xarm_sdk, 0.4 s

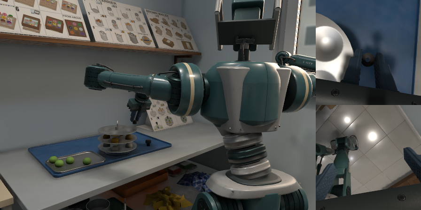R 269 -382 271, 0 0 -100, 0 -100 0, 110. L 505 298 154, 47 16 -87, 34 -94 1, 21. Base. Camera -722 510 419, 95 -26 -15, -26 -97 2
right.set_servo_cartesian([269.4, -382.1, 270.6, -180.0, 0.0, 0.0])
right.set_gripper_position(850)
left.set_servo_cartesian([504.6, 297.8, 154.3, 179.5, -30.1, 20.1])
left.set_gripper_position(159)
base.move(0.0, 0.0, 0.0)

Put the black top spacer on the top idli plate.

right.set_servo_cartesian([269.4, -382.0, 270.5, -180.0, 0.0, 0.0])
left.set_servo_cartesian([450.4, 377.4, 196.3, 180.0, -30.1, 22.9])
left.set_gripper_position(2)
